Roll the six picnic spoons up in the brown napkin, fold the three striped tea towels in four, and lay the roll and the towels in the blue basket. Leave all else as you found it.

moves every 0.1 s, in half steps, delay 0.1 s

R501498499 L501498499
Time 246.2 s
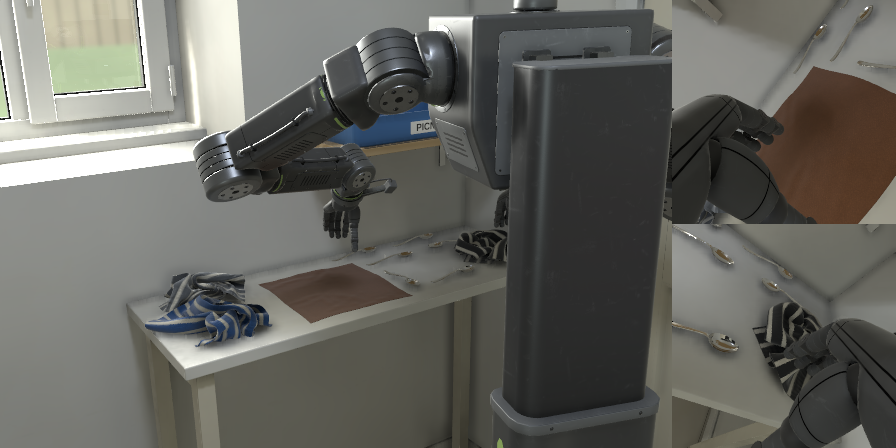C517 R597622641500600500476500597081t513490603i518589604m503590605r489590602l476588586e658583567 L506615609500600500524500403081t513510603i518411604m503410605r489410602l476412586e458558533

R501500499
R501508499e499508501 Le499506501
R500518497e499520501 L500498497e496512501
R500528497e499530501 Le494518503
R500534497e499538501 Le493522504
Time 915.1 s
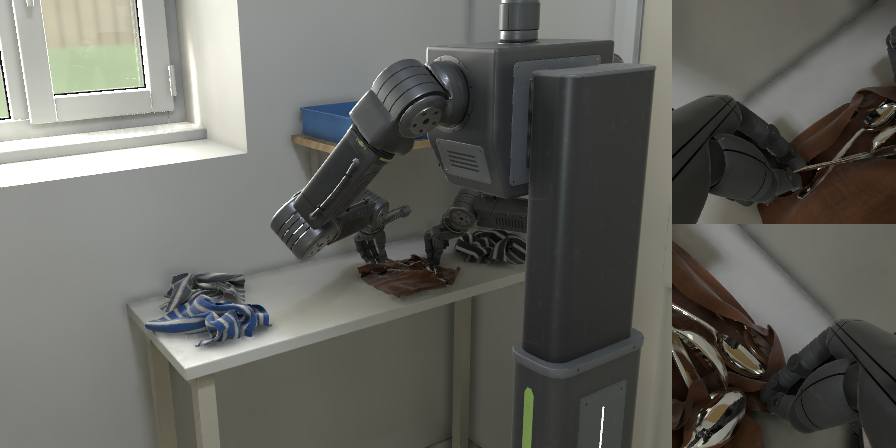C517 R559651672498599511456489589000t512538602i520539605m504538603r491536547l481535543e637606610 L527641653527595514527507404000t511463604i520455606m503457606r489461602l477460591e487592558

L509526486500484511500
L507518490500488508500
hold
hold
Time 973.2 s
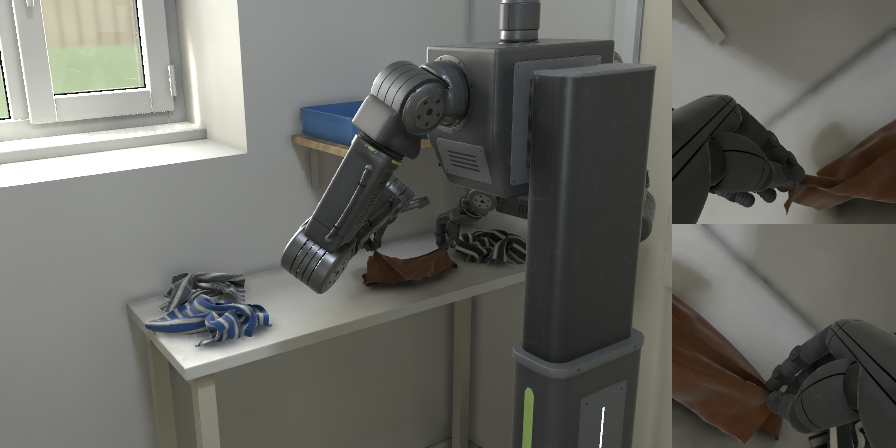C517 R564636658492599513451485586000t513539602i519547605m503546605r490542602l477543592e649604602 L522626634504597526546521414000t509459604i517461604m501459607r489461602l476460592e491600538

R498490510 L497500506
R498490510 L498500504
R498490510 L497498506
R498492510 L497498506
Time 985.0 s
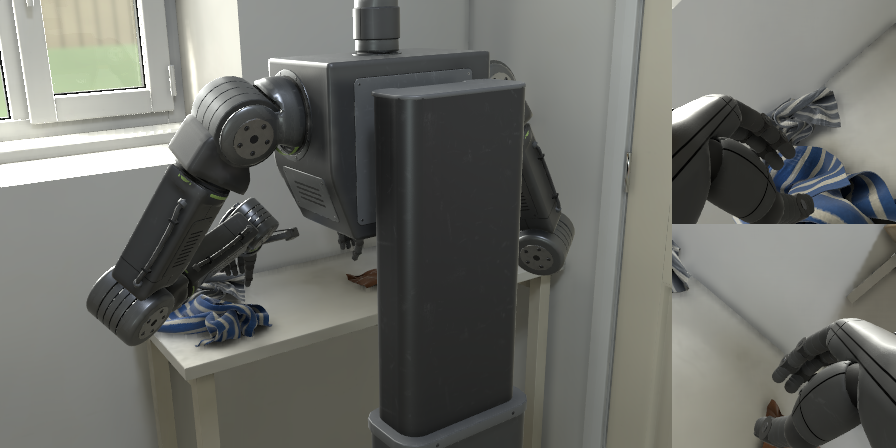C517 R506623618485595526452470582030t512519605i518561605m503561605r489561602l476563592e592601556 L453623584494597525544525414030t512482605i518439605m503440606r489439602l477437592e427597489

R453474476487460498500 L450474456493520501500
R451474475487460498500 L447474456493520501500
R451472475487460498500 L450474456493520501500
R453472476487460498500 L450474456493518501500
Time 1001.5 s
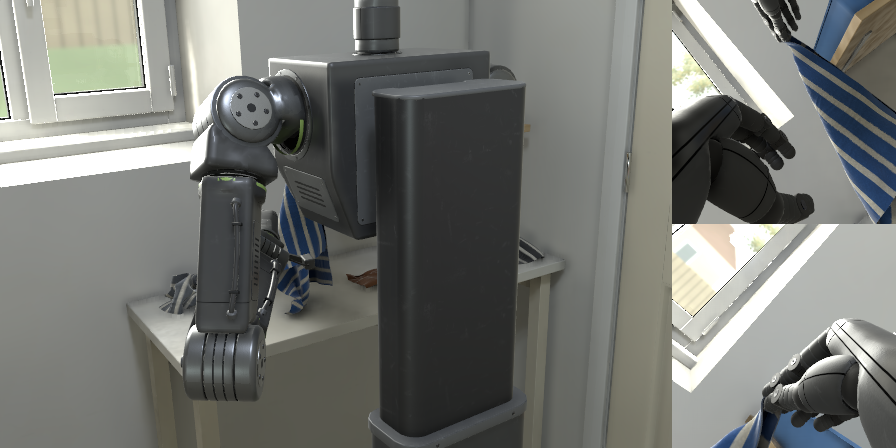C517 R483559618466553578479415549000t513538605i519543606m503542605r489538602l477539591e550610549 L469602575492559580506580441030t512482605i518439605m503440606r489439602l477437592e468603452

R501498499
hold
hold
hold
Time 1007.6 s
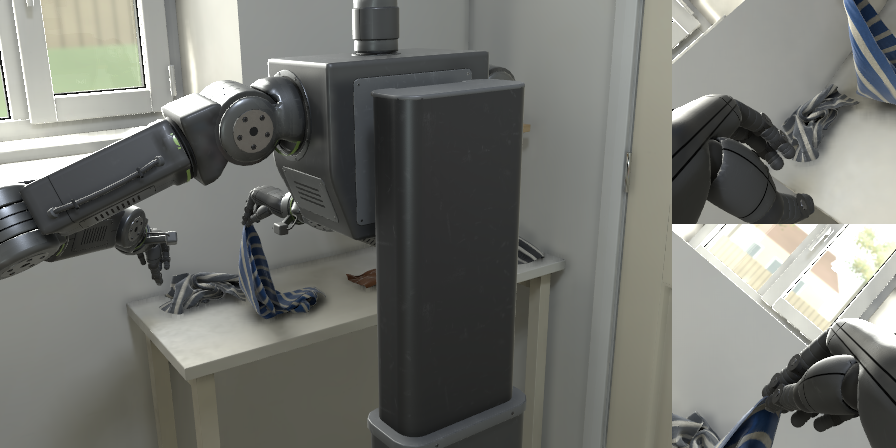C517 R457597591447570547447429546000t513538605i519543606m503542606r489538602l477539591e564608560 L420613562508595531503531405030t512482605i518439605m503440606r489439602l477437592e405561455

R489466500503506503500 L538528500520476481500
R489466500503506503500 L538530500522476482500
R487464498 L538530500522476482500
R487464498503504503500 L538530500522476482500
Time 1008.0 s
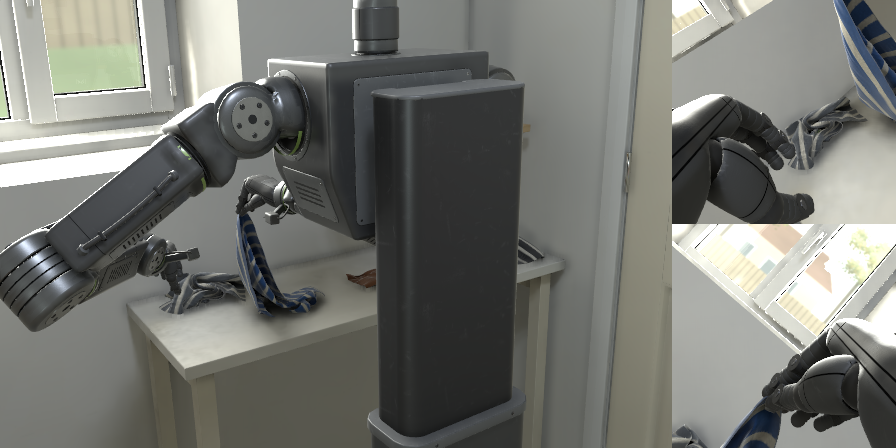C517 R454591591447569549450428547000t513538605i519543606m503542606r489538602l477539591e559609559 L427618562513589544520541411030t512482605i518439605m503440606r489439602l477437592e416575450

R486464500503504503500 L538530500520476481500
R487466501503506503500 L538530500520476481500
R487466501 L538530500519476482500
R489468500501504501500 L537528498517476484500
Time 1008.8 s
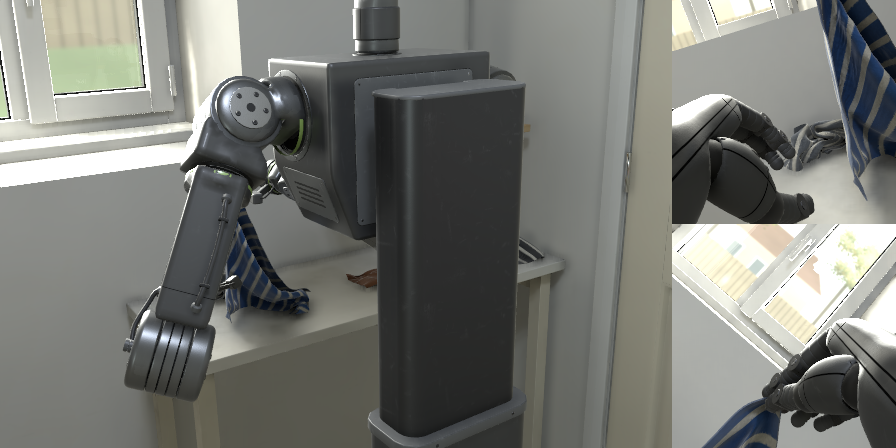C517 R450581591448567553453426548000t513538605i519543606m503542606r489538602l477539591e549608559 L438626563515574565550551430030t512482605i518439605m503440606r489439602l477437592e451596445

hold
hold
hold
hold
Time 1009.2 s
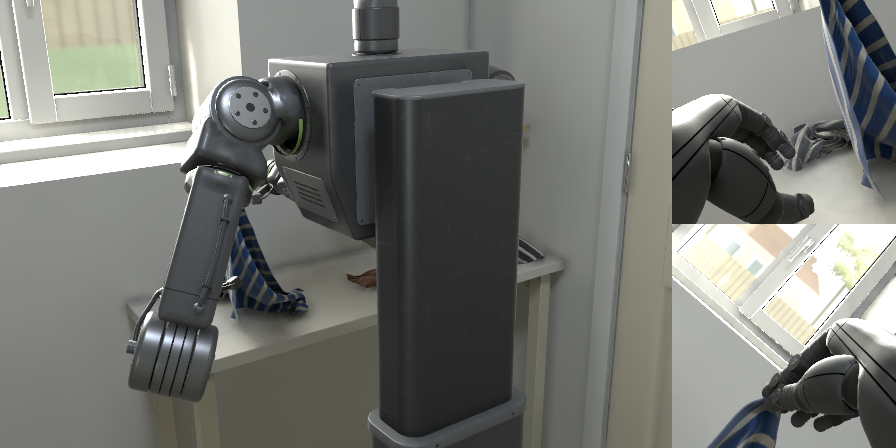C517 R450581591448567553453426548000t513538605i519543606m503542606r489538602l477539591e549608559 L438627563515574565550551430030t512482605i518439605m503440606r489439602l477437592e452597445

hold
hold
hold
hold
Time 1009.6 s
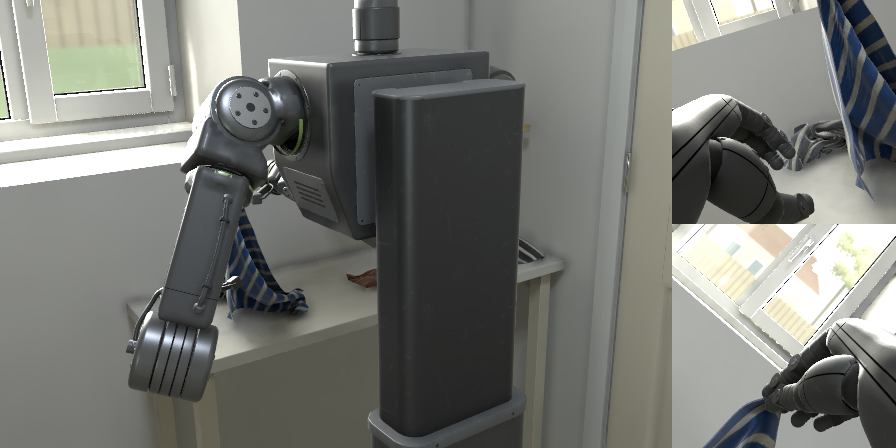C517 R450581591448567553453426548000t513538605i519543606m503542606r489538602l477539591e549608559 L438627563515574565550551430030t512482605i518439605m503440606r489439602l477437592e452597445

hold
hold
hold
hold
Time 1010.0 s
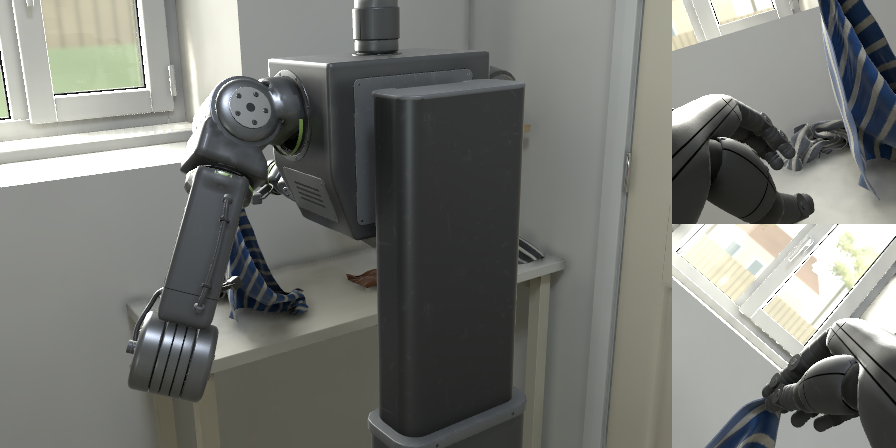C517 R450581591448567553453426548000t513538605i519543606m503542606r489538602l477539591e549608559 L438627563515574565550551430030t512482605i518439605m503440606r489439602l477437592e452597445

L511508506502492490500
L521516510502482482500m500499500
L528524515504476475500
L532524516504474472500
L532526516504472472500
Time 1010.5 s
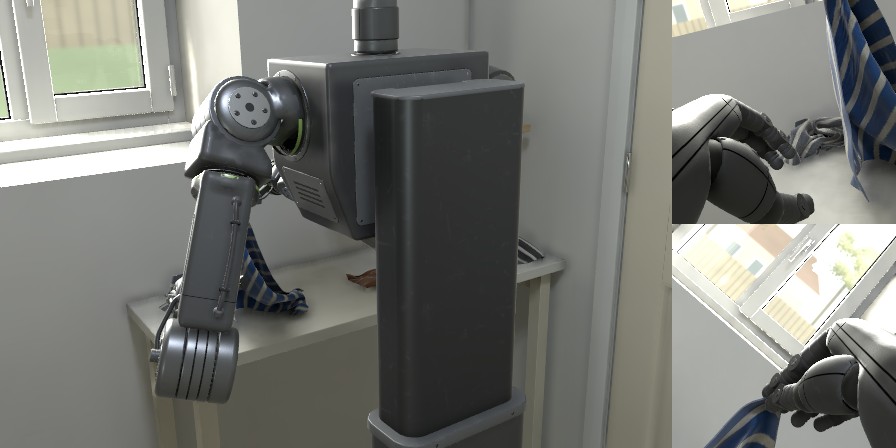C517 R450581591448567553453426548000t513538605i519543606m503542606r489538602l477539591e549608559 L440629565516572567560547435030t512482605i518439605m503439606r489439602l477437592e460600447

L531526515502472470500r500499500l500499500
L531526515502472470500
L531526515502474470500
L529526516505474470500e587500542
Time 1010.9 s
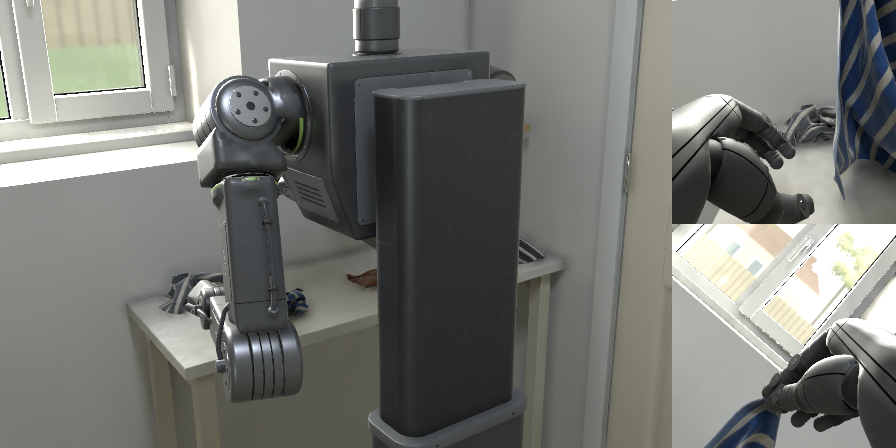C517 R450581591448567553453426548000t513538605i519543606m503542606r489538602l477539591e549608559 L445633568517568572577536447031t512482605i518439605m503439606r489438602l477437592e478603454

L528524515504474472500e572496539
L520516509e533498521
L510508505500490492500e492502500
Le455506485
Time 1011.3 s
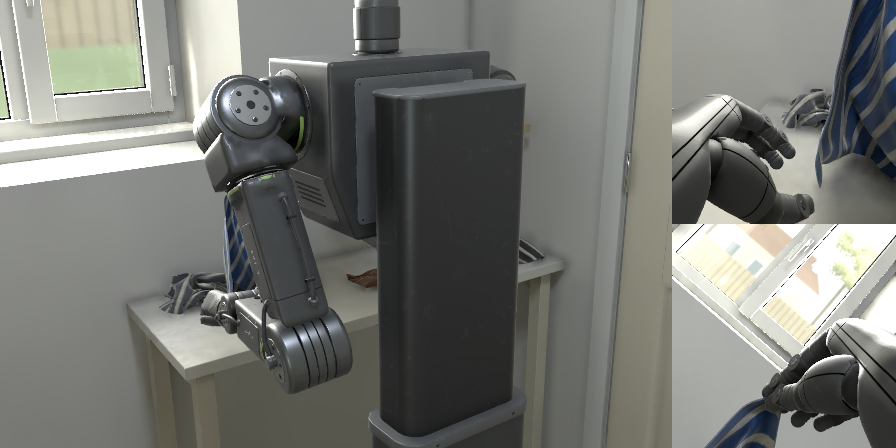C517 R450581592448567553453426548000t513538605i519543606m503542606r489538602l477539591e549608559 L450638571517563576589524460031t512482605i518439605m503439606r489438602l477437592e491603460

Le438506478
Le426506477
L501498499e414504479
Lt500501500i500499500e404502483
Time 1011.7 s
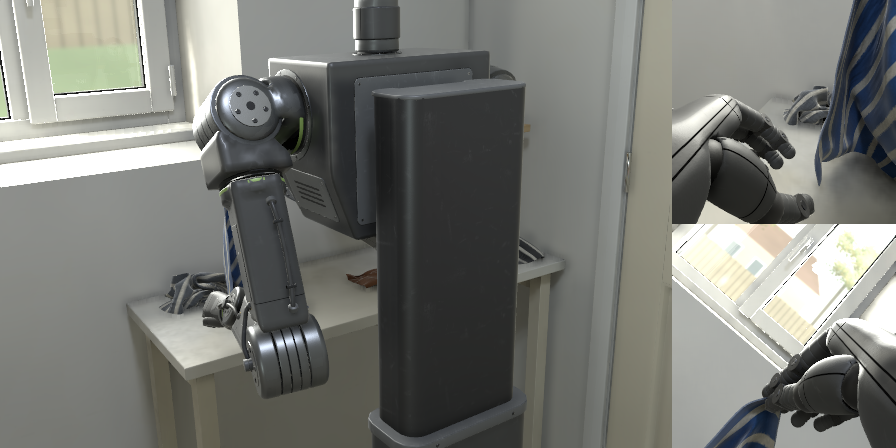C517 R450581591448567553453426548000t513538605i519543606m503542606r489538602l477539591e549608559 L450638571516563576589523462031t512482605i518439605m503439606r489438602l477437592e482604457

L507504504500496494500e434502497
L512512513503492489500e473506512
L515520522503492489500e495510527
L516522526502494493500e492512529
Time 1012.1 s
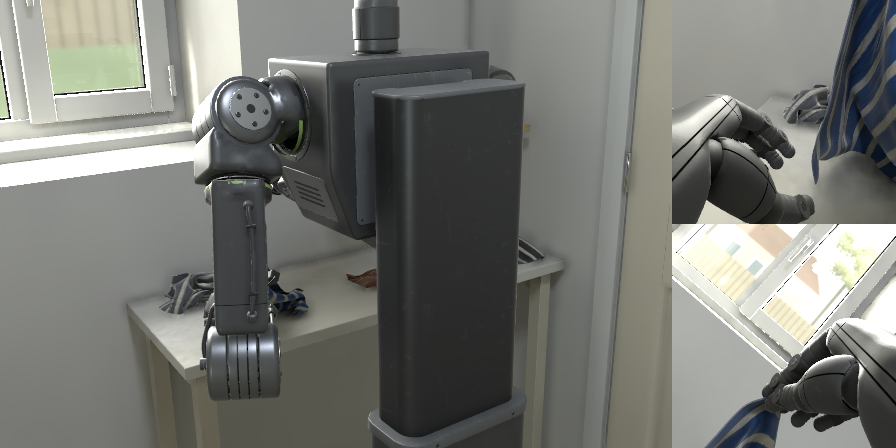C517 R450581591448567553453426548000t513538605i519543606m503542606r489538602l477539591e549608559 L450639572516562576591521464032t512483605i518438605m503439606r489438602l477437592e471605456

L513520529e482512533
L512520530e485512534
L506514524e492508527
Le498504516
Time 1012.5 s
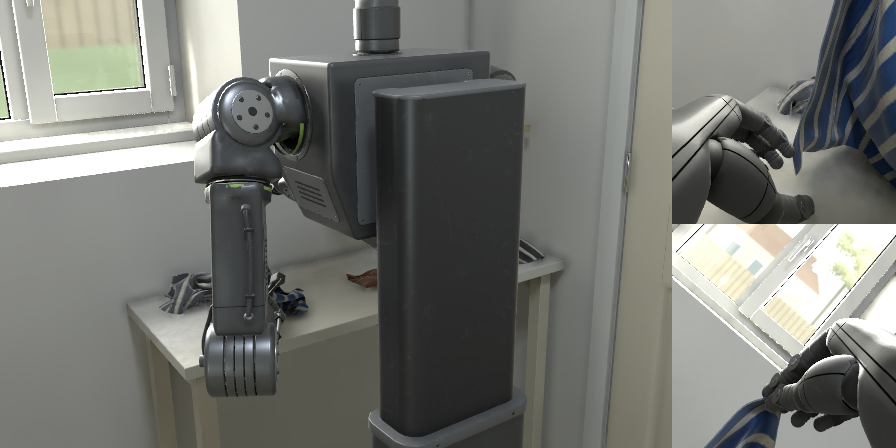C517 R450581592448567553453426548000t513538605i519543606m503542606r489538602l477539591e549608559 L453643577516561577592518466032t512483605i518438605m503439606r489438602l477437592e469607462

hold
hold
hold
hold
hold
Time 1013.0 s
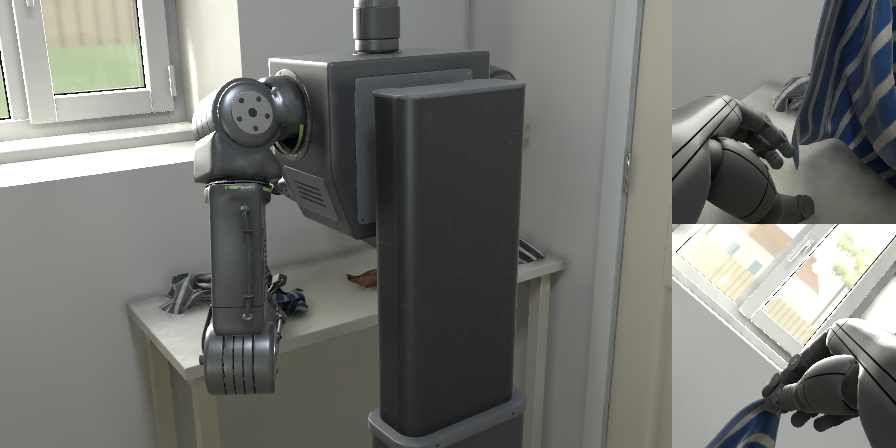C517 R450581591448567553453426548000t513538605i519543606m503542606r489538602l477539591e549608559 L453644579516561577592518466032t512483605i518438605m503439606r489438602l477437592e469607463

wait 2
L497500491t501501500i500499500m500498500r500498500l500498500
L490500487t501502500i500498500m500497500
L486500485
L486500491499500499500t500501500
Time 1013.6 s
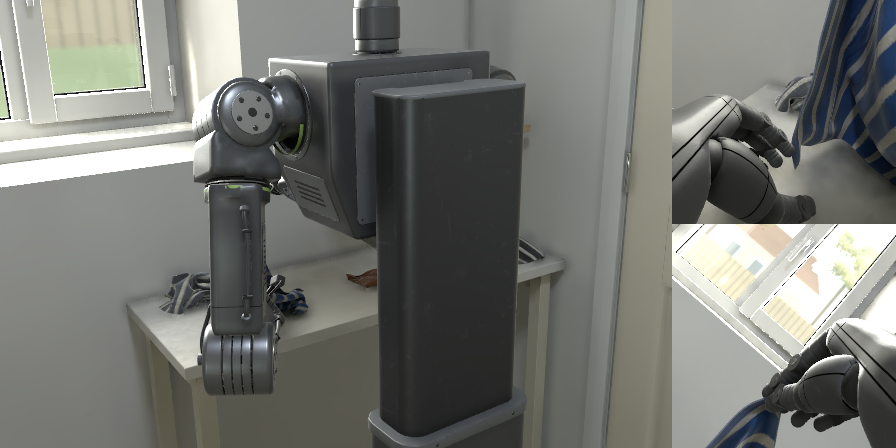C517 R450581592448567553453426548000t513538605i519543606m503542606r489538602l477539591e549608559 L452644578516561577592518466035t513484605i518437605m503437606r489437602l477435592e469607463

L487502501
L488502511
L490500518
L491498522i500501500m500501500
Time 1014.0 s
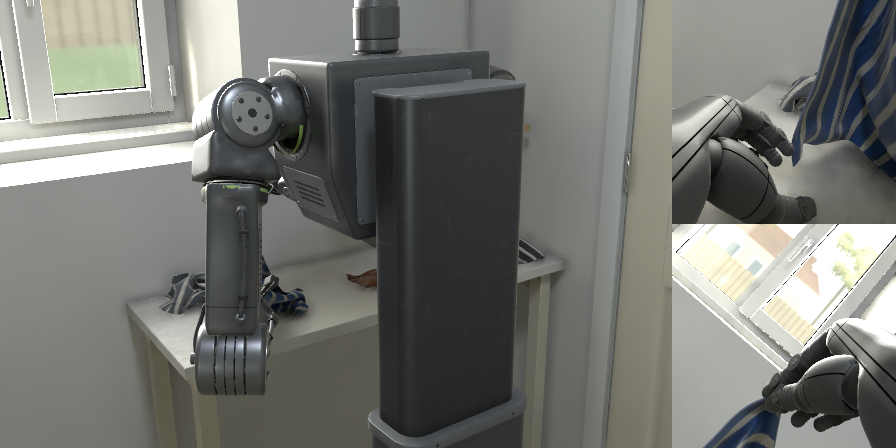C517 R450581591448567553453426548000t513538605i519543606m503542606r489538602l477539591e549608559 L449644578517562577592517466036t513485605i518436605m503436606r489436602l477435592e466607463

L497498523
L502500523t500499500r500501500
L506500524
L508498523
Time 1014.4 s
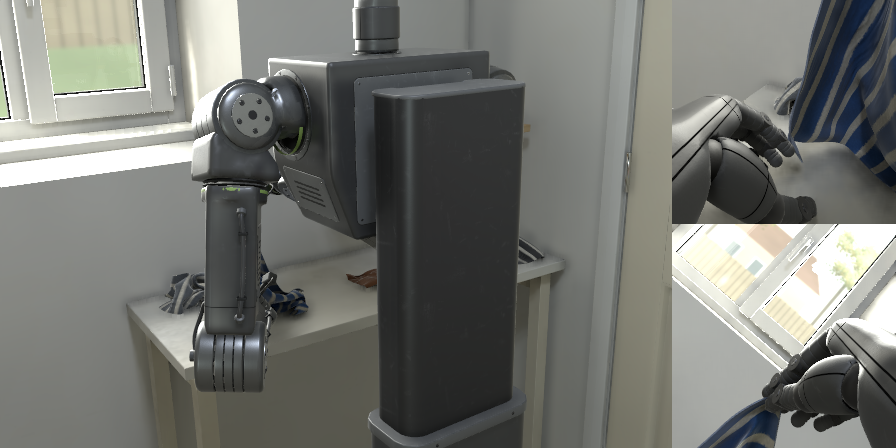C517 R450581591448567553453426548000t513538605i519543606m503542606r489538602l477539591e549608559 L449644582517562577592517466035t513484605i518437605m503437606r489437602l477435592e465608466

hold
L503498506
hold
hold
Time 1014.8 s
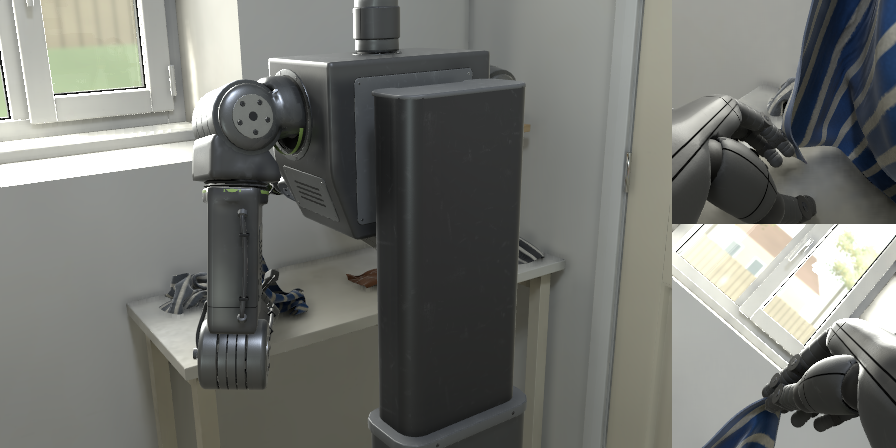C517 R450581592448567553453426548000t513538605i519543606m503542606r489538602l477539591e549608559 L449644585517562577592517466034t513484605i518437605m503437606r489437602l477435592e466609469

hold
Lr500499500
L497500491t500501500i500499500m500499500r500498500l500499500
L492498483501500501500t500503500i500498500m500498500r500497500l500498500
L489498477
L487498474i500498500
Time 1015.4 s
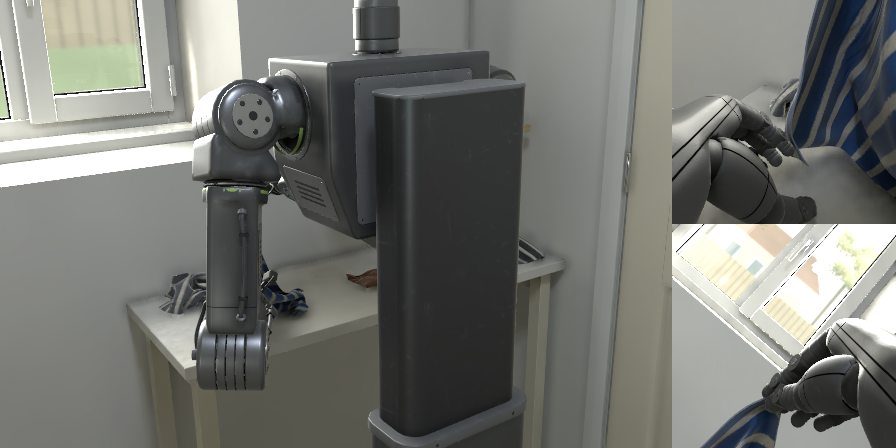C517 R450581592448567553453426548000t513538605i519543606m503542606r489538602l477539591e549608559 L448644583517562577592518466037t513485605i518436605m503436606r489435602l476433592e465608468

L488498476t500502500i500498500m500498500r500498500l500498500
L489498477i500498500
L492498483
Le490498493
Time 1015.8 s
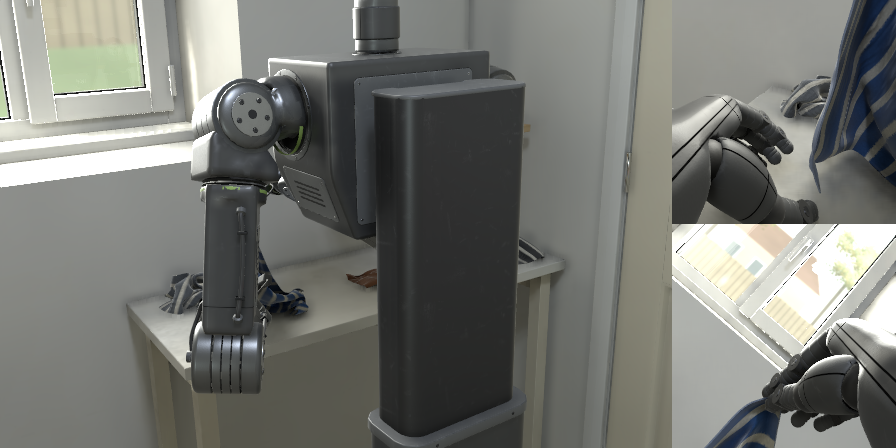C517 R450581591448567553453426548000t513538605i519543606m503542606r489538602l477539591e549608559 L446644579517562577592518466041t513487605i518434605m503434606r489433602l476432592e465607465

hold
hold
hold
hold
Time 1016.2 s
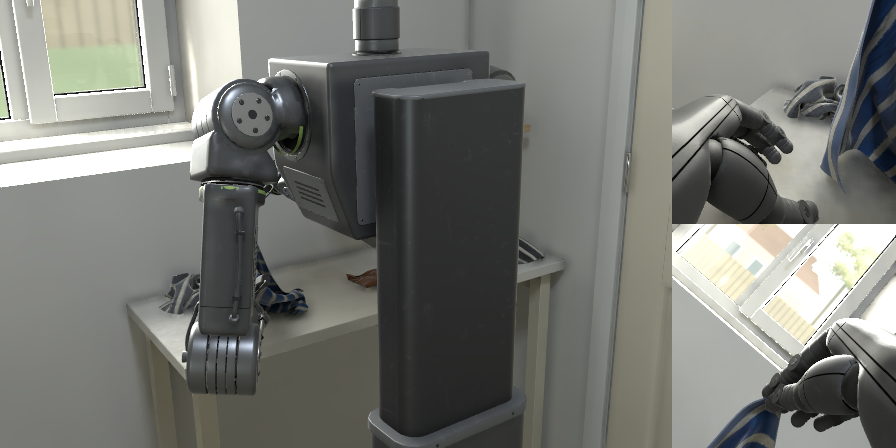C517 R450581592448567553453426548000t513538605i519543606m503542606r489538602l477539591e549608559 L446644579516562577592518466041t513488605i518434605m503433606r489433602l476431592e463607464

hold
hold
hold
hold
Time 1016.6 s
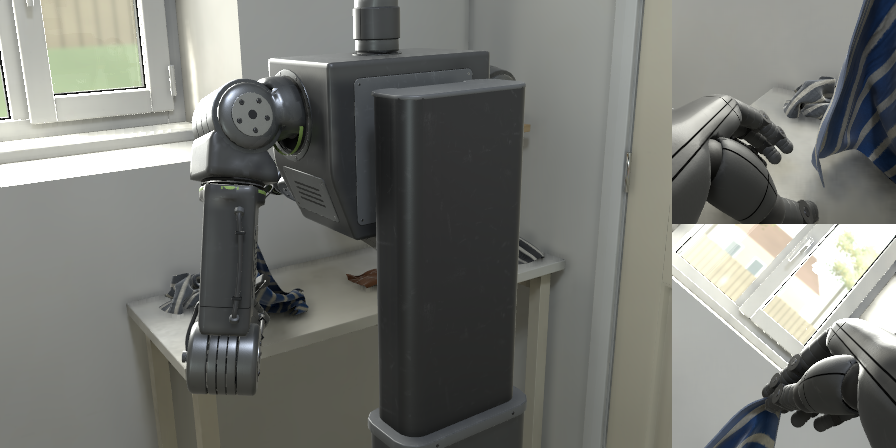C517 R450581591448567553453426548000t513538605i519543606m503542606r489538602l477539591e549608559 L446644579516562577592518466042t513488605i518434605m503433606r489433602l476431592e463607464

hold
hold
hold
hold
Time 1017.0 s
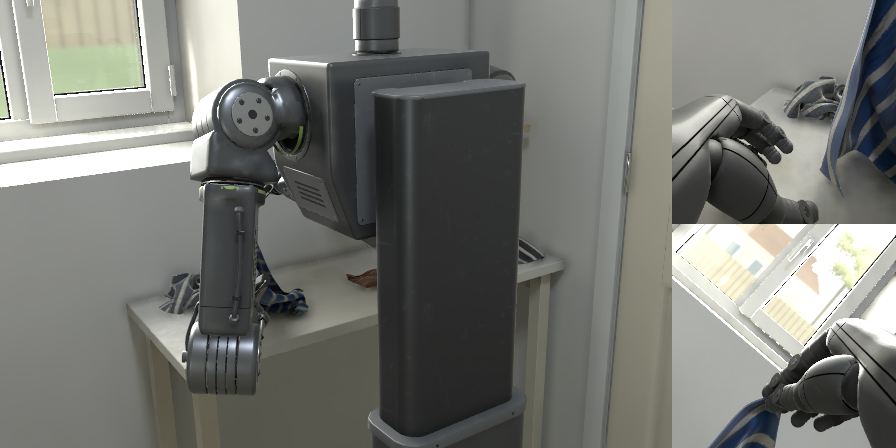C517 R450581591448567553453426548000t513538605i519543606m503542606r489538602l477539591e549608559 L446644579516562577592518466042t513488605i518434605m503433606r489433602l476431592e463607464

hold
hold
hold
hold
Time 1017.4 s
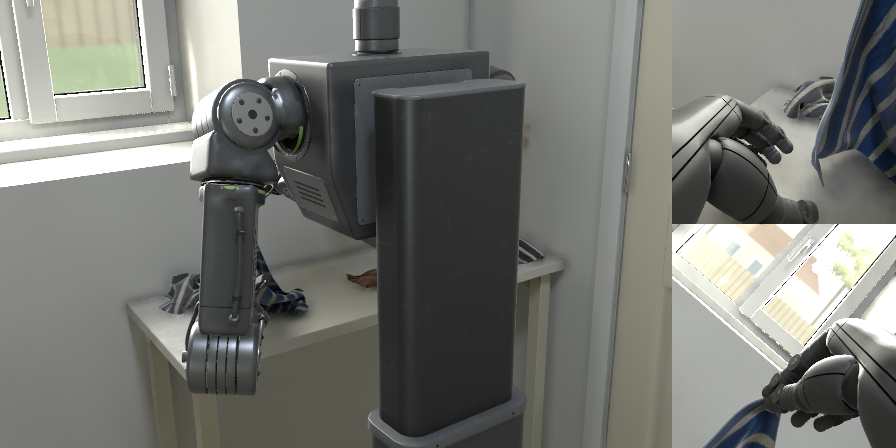C517 R450581591448567553453426548000t513538605i519543606m503542606r489538602l477539591e549608559 L446644579516562577592518466042t513488605i518434605m503433606r489433602l476431592e463607464

hold
hold
hold
hold
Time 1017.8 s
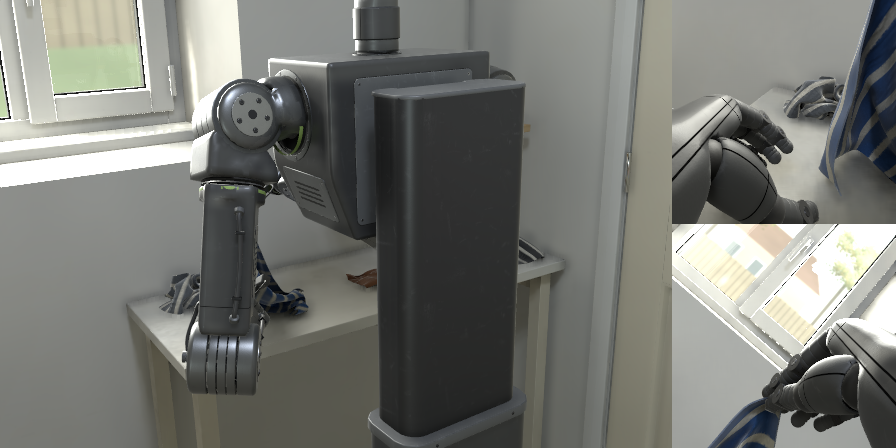C517 R450581591448567553453426548000t513538605i519543606m503542606r489538602l477539591e549608559 L446644579516562577592518466042t513488605i518434605m503433606r489433602l476431592e463607464

L506500500500490497500
L511498500497482494500
L517498500496474490500e536506515
L517498500496474490500i500501500m500501500r500501500l501501500e522506518
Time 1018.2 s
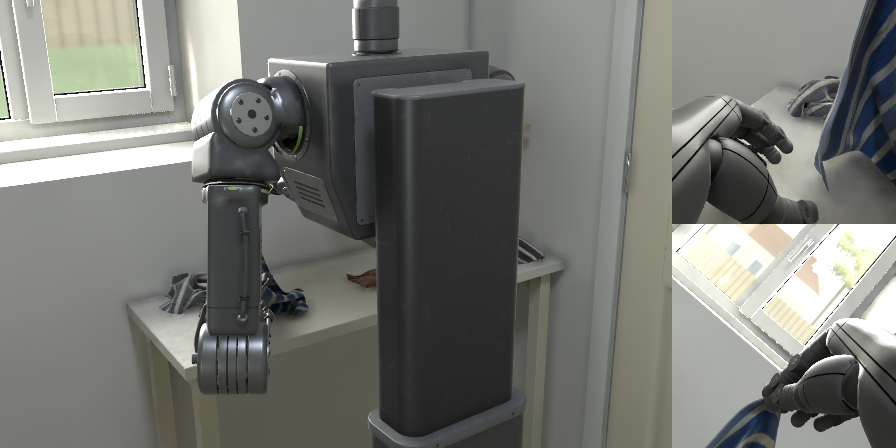C517 R450581591448567553453426548000t513538605i519543606m503542606r489538602l477539591e549608559 L446644579513562578595516472042t513488605i518434605m503433606r489433602l476431592e467608464

L516498502496472490500e514506520
L516498502496472490500t500499500l500501500e511506523
L516496502495472489500e509506524
L516496502495474489500e506504527
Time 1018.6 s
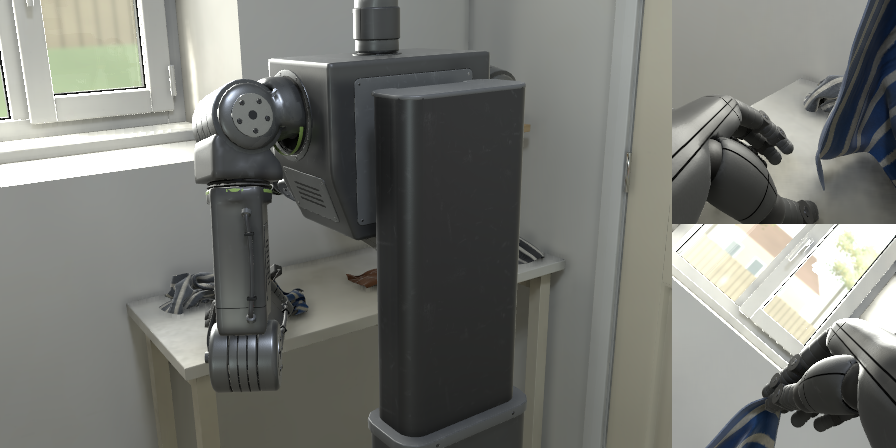C517 R450581592448567553453426548000t513538605i519543606m503542606r489538602l477539591e549608559 L449644579504563577599509488040t513487605i518434605m503434606r489434602l477432592e470609468

L518496502496474490500e506504527
L518498502496474490500r500501500e503506530
L516498502496472490500e503506533
L516498502495472489500i500501500m500501500e505506534
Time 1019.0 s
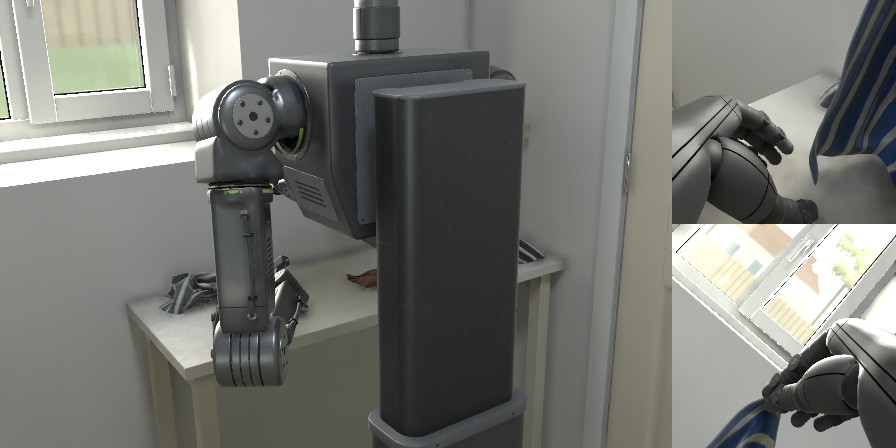C517 R450581591448567553453426548000t513538605i519543606m503542606r489538602l477539591e549608559 L451643580496565576600502504040t513487605i518434605m503434606r489434602l477433592e471609472

L516498502496472490500e516504534
L516498502496474490500t500499500l500501500
L514498506496476490500
L511500509496478490500
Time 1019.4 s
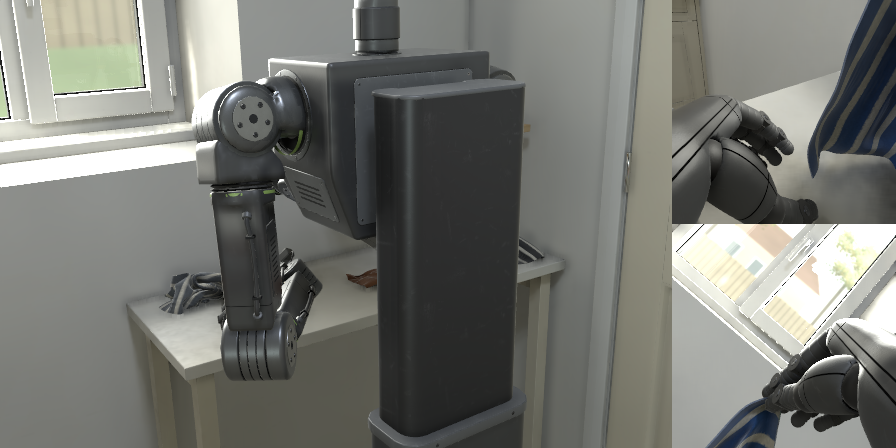C517 R450581592448567553453426548000t513538605i519543606m503542606r489538602l477539591e549608559 L453643580488567573598496520039t513487605i518435605m503435606r489434602l477433592e473610478

L508502514497484494500
L505504517
L502504514
hold
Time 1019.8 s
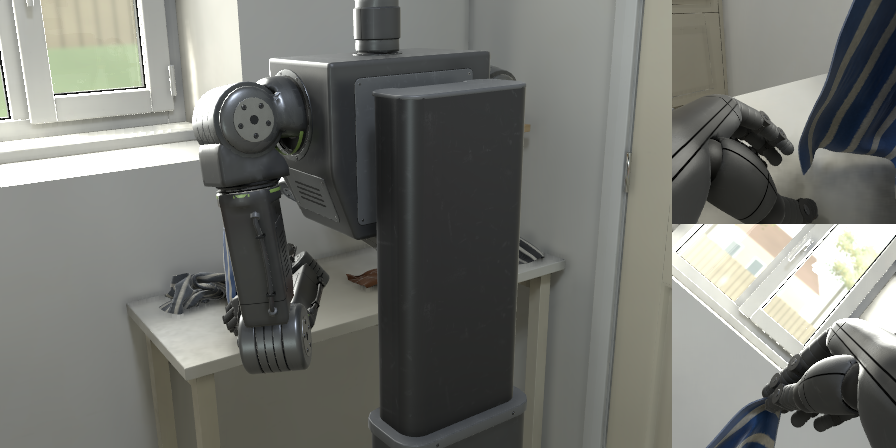C517 R450581592448567553453426548000t513538605i519543606m503542606r489538602l477539591e549608559 L454644583484569571596493528038t513486605i518435605m503435606r489434602l477433592e478610483

hold
L501498499
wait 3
L494498500
L486498500
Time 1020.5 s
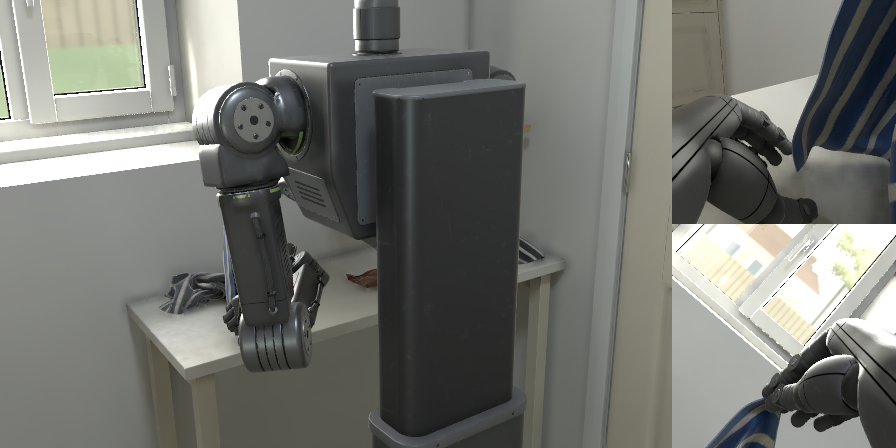C517 R450581592448567553453426548000t513538605i519543606m503542606r489538602l477539591e549608559 L454644584484569571596493528038t513486605i518435605m503435606r489434602l477433592e478610484

L479498501499500499500
L477498502m500501500r500501500l500501500
L479498506t500499500i500501500
L481498509t500498500i500502500m500502500r500502500l500502500
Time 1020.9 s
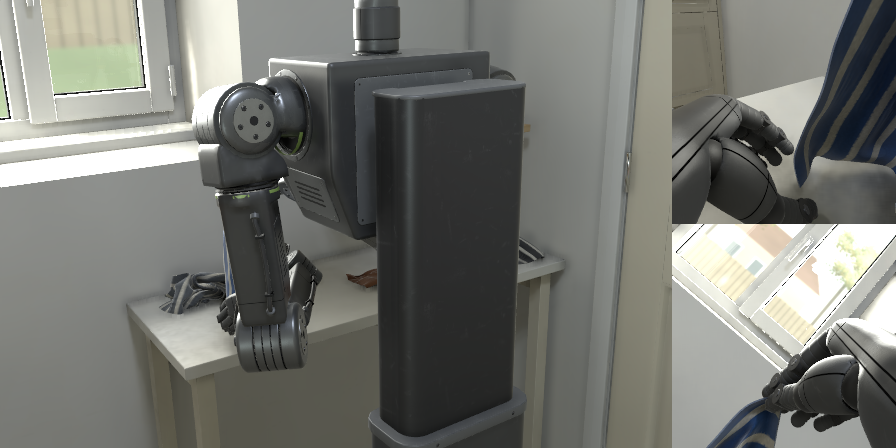C517 R450581592448567553453426548000t513538605i519543606m503542606r489538602l477539591e549608559 L451644584484569570596493528038t513486605i518435605m503436606r489435602l476434592e477610485

L483500511t500494499i500502500m500502499
L486500511t500499500m500501500
L490500507
hold
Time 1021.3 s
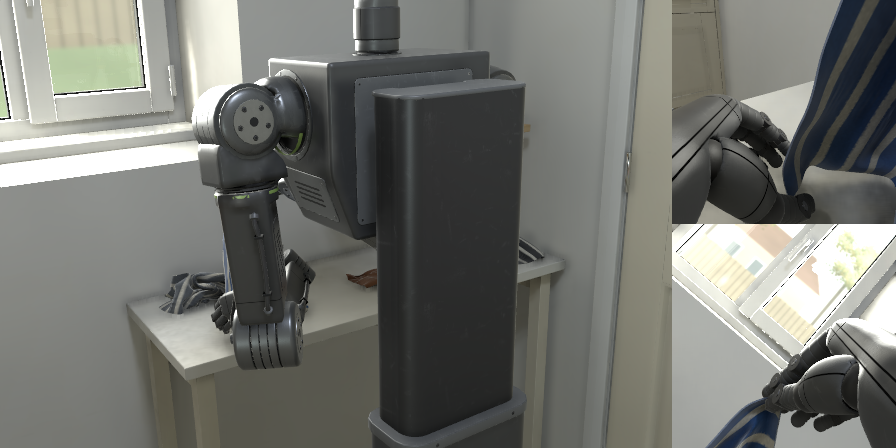C517 R450581592448567553453426548000t513538605i519543606m503542606r489538602l477539591e549608559 L448644586484569570596493528033t513483604i518437605m503437605r489436602l476435592e475610487

hold
hold
Lt500497500i500502500m500504500r500503500l500502500
Lt500495500i500505500m500506500r500505500l500504500
Lt500495500m500506500r500505500l500504500
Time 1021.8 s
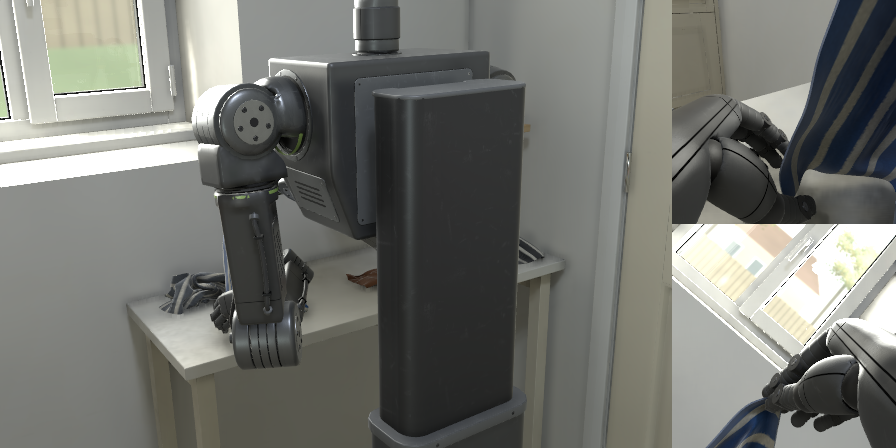C517 R450581592448567553453426548000t513538605i519543606m503542606r489538602l477539591e549608559 L447644586484569570596493528032t513483605i518438605m503439606r489438602l476436592e475610487

Lt500495500i500505500m500506500r500505500l501505500
Lt500495500i500505500m500506500r500506500l501505500
Lt500495500i500505500m500506500r500506500l500505500
Lt500495500i500505500m500506500r500506500l500505500
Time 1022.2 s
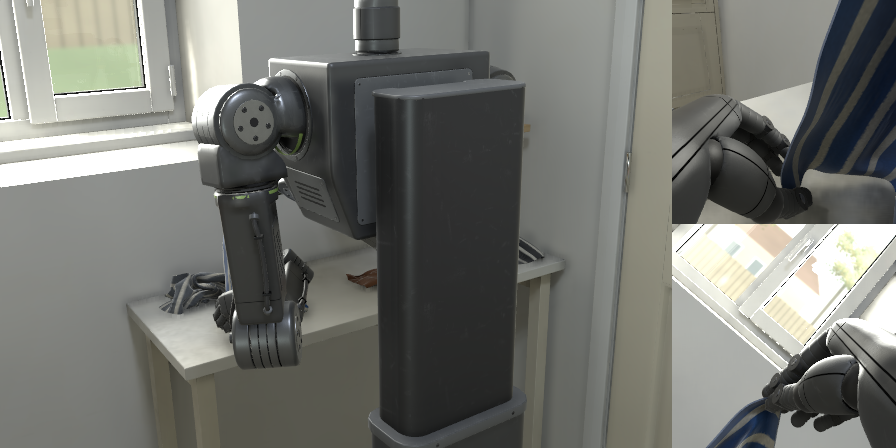C517 R450581592448567553453426548000t513538605i519543606m503542606r489538602l477539591e549608559 L447644586484569570596493528018t513477605i518445605m503447606r489445602l477443592e475610487

Lt499495500i500505500m500506500r500506500l500505500
Lt499495500i500505500m500506500r500506500l500506500
Lt500494500i500505500m500506500r500506500l500506500
Lt500494500i500505500m500506500r500506500l500506500
